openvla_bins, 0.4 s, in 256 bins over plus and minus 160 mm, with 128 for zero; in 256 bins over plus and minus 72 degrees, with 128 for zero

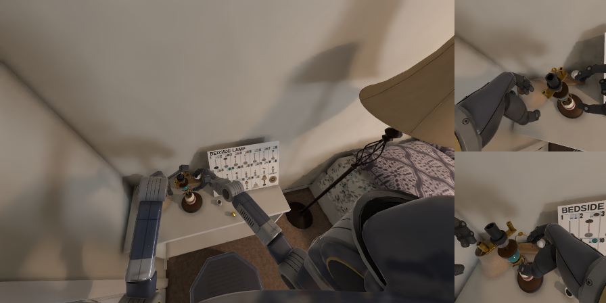R -154 147 732, -76 45 46, -6 -77 64, 58, tips 15 10 125, 24 83 125, 7 83 126, -10 41 66, -21 39 60. L -253 154 642, 5 60 80, 65 59 -49, 45, tips 15 -17 124, 23 -76 125, 6 -77 125, -10 -40 66, -21 -39 60. Base. Camera 902, 0 -64 -77

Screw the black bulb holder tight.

100 142 136 127 123 133 153 128 128 128 128 128 128 128 128 128 128 128 128 128 128 128 150 96 129 125 108 109 119 128 128 128 128 128 128 128 128 128 128 128 128 128 128 128 128 128 128
